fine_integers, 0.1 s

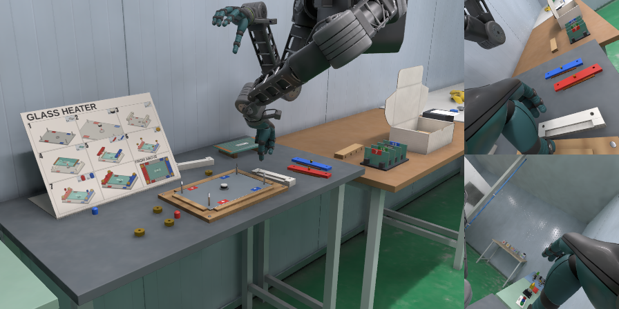R 419 41 449, 46 54 -70, 44 54 71, 96, tips 15 -12 123, 21 106 124, 4 106 125, -13 107 122. L 323 107 96, 0 -4 -100, 58 81 -3, 47, tips 15 -16 124, 23 -78 125, 6 -77 126, -10 -40 66. Base. Camera 745 1420 546, -22 -92 -31, -97 24 0
41949,4136,44897,9041,25139,10444,9600,1496,-1203,12306,2111,10566,12424,396,10634,12532,-1254,10669,12162,32259,10683,9613,9536,29762,-593,4709,1460,-1557,12405,2348,-7790,12515,610,-7743,12550,-992,-4026,6639,0,0,0

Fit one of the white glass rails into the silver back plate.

41953,4134,44896,9037,25143,10450,9600,1492,-1200,12307,2112,10562,12425,393,10631,12533,-1256,10666,12164,30690,9888,7812,13445,28494,-97,4719,1452,-1529,12407,2368,-7827,12535,608,-7761,12555,-993,-4025,6649,7,2,1
